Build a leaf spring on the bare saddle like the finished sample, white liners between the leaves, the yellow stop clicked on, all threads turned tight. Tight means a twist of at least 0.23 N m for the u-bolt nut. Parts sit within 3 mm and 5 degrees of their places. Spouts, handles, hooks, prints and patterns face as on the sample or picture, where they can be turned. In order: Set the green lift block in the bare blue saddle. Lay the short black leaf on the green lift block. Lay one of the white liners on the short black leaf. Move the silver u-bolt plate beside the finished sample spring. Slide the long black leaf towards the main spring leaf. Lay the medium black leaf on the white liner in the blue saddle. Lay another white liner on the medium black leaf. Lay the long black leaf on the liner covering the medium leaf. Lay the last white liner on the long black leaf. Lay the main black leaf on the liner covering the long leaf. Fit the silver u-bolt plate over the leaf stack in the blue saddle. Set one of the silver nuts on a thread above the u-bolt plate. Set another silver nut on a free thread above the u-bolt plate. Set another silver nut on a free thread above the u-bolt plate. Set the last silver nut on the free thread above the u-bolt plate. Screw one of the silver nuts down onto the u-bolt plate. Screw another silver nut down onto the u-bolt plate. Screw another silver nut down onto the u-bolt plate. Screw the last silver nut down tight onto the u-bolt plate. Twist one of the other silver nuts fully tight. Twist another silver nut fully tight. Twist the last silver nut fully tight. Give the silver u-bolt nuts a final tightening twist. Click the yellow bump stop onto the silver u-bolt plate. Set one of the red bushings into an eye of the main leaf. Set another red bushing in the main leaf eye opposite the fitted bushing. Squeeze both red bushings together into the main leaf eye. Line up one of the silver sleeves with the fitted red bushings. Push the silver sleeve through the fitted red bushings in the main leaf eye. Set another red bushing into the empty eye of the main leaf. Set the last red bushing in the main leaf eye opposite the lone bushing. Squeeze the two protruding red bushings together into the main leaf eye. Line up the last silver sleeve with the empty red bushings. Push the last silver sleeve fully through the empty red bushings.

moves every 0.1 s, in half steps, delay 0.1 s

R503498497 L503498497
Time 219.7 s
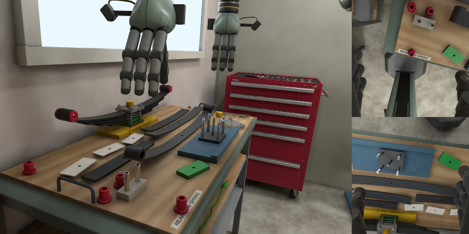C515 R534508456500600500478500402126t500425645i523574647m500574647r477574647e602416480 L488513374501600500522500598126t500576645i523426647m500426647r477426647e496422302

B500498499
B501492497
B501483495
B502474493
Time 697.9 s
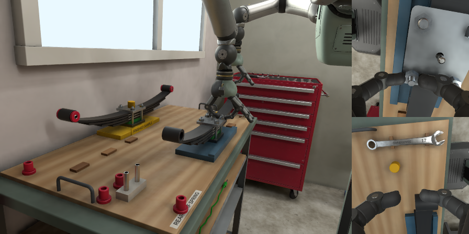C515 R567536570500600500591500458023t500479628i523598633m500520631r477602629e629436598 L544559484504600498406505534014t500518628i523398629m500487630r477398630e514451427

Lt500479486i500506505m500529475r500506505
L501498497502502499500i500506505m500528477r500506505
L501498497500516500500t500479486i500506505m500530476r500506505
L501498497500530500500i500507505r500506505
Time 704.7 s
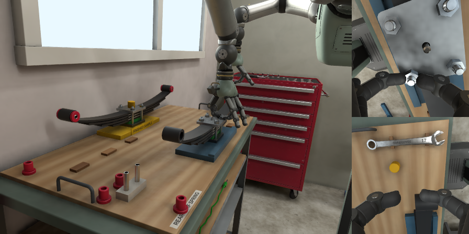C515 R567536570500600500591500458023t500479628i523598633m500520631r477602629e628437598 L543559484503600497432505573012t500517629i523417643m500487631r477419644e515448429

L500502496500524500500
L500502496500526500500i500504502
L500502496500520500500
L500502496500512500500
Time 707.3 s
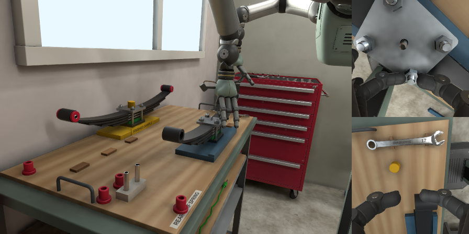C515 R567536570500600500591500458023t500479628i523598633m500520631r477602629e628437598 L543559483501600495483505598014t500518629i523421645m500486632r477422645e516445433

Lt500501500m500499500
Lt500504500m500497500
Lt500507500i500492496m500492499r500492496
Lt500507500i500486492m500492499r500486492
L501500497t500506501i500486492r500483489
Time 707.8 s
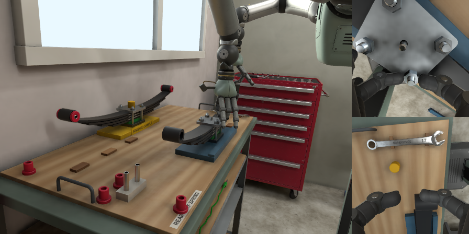C515 R567536570500600500591500458023t500479628i523598633m500520631r477602629e628437598 L543559483501600495483505598023t500522628i523417643m500481631r477418644e516445432

L501496497500498500500i500489492m500499500r500487491
L493478494499488498500i500491493m500501500r500489492e499484489
L484460490499474498500t500501501i500493494m500502500e498476477
L470464483499454498500t500497500i500491492r500494496e494484463
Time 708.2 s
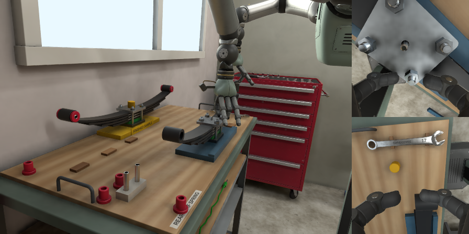C515 R567536570500600500591500458023t500479628i523598633m500520631r477602629e629436598 L542556483502600495477505597030t500526629i523405636m500478631r477402633e516442430

L460480475497436497500t500496500i500493494e491500456
L454486473496428495500i500496496e492504453
L453488475496428495500i500496497
L453486475497430497500r500498498
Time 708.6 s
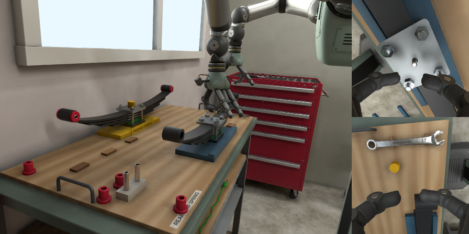C515 R567536570500600500591500458023t500479628i523598633m500520631r477602629e629437598 L533552478507600494435509575026t500523629i523399630m500479630r477399631e514442419

L458490475497432497500i500499499
L468508479497446497500
L478522486497464499500
L490518493498484501500
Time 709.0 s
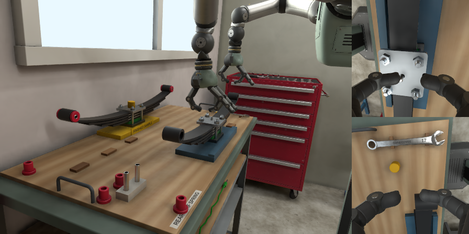C515 R567536570500600500591500458023t500479628i523598633m500520631r477602629e629437598 L525552474512599495409513538026t500522629i523398629m500479630r477399631e513446412

L498506496500496500500
hold
hold
hold
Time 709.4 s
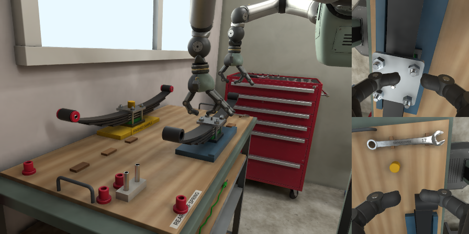C515 R567536570500600500591500458023t500479628i523598633m500520631r477602629e629437598 L524553474512599496407513534026t500522629i523398629m500479630r477399631e513446412

hold
L502512499
L503526501501500502500
L502524499
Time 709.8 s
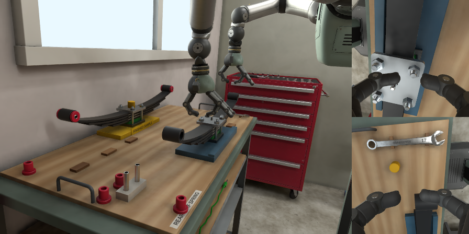C515 R567536570500600500591500458023t500479628i523598633m500520631r477602629e629437598 L524556474512599496407513535026t500522629i523398629m500479630r477399631e512448413

L501516497
L501508497
hold
Lt500499500m500502500r500498498
Lt500496500m500505500
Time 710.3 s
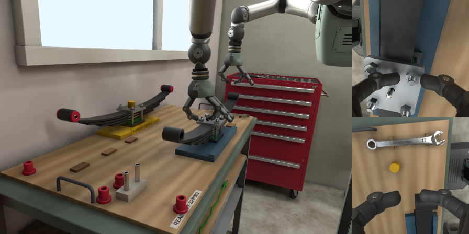C515 R567536570500600500591500458023t500479628i523598633m500520631r477602629e629437598 L524559474511599496407512535025t500522628i523398629m500480630r477399631e512450413

hold
Lm500505500r500498498
Lt500497500m500505500
Lt500497500m500505500
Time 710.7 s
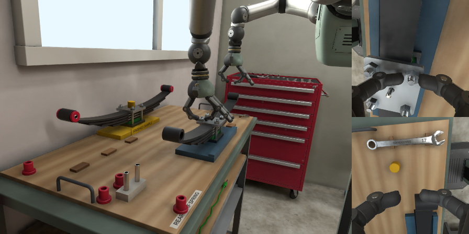C515 R567536570500600500591500458023t500479628i523598633m500520631r477602629e629437598 L524559474511599496407512535016t500519629i523398629m500485631r477400631e512450413

Lt500501500m500505500
Lt500497499i500501501m500506497r500498498
Lt500489494i500505504m500518488r500501500
Lt500481488i500506505m500527478r500503503
L501500497500502500500t500479486i500506505m500528476r500505504
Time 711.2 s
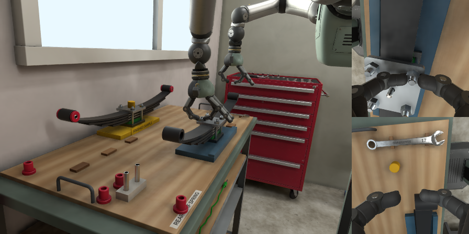C515 R567536570500600500591500458023t500479628i523598633m500520631r477602629e629437598 L524559474512599496407512535012t500518628i523401632m500489630r477403634e512450413

L501500497500514500500t500478485i500506505m500530475r500505504
L501500497500530500500i500506505r500506504
L503500497500536500500t500478485i500507505m500531475e503488521
L503500497499536498500i500507504r500504503
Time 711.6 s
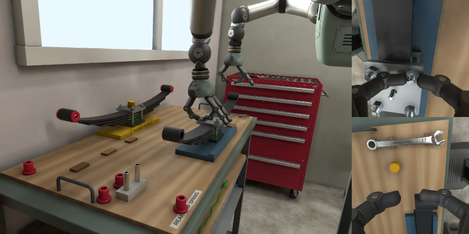C515 R567536570500600500591500458023t500479628i523598633m500520631r477602629e629437598 L524559474510599494415512551011t500517629i523408638m500489630r477410639e513448415

L503500497499536498500i500505503m500531474r500505503
L501500497500538500500i500506503
L503500497500538500500i500507504r500502501
L503500497498534501500r500502501
